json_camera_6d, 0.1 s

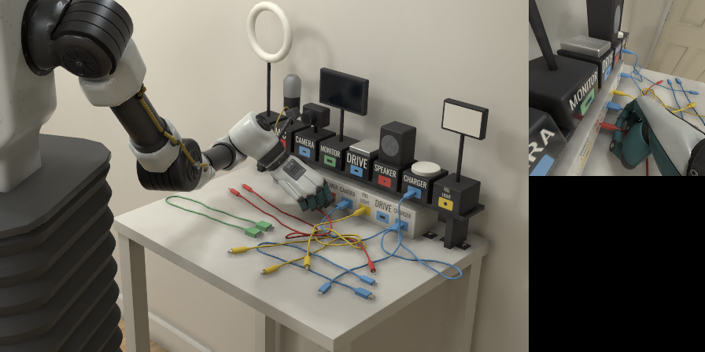R 122 64 1813, 35 68 64, 67 30 -68, 0, tips 17 38 105, 19 53 106, 7 44 63, -10 41 57, -22 41 51. Base. Camera 809, 1 -91 -41
{"arm": {"position": [0.122, 0.064, 1.813], "rotation": [0.658, -0.666, 0.351, 0.668, 0.301, -0.681], "gripper": 0.000, "thumb": [0.017, 0.038, 0.105], "index": [0.019, 0.053, 0.106], "middle": [0.007, 0.044, 0.063], "ring": [-0.010, 0.041, 0.057], "little": [-0.022, 0.041, 0.051]}, "base": [0.000, 0.000, 0.000]}

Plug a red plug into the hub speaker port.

{"arm": {"position": [0.128, 0.059, 1.821], "rotation": [0.654, -0.669, 0.353, 0.672, 0.300, -0.677], "gripper": 0.000, "thumb": [0.020, 0.051, 0.097], "index": [0.022, 0.038, 0.098], "middle": [0.007, 0.045, 0.063], "ring": [-0.010, 0.042, 0.057], "little": [-0.022, 0.042, 0.051]}, "base": [0.000, 0.000, 0.000]}
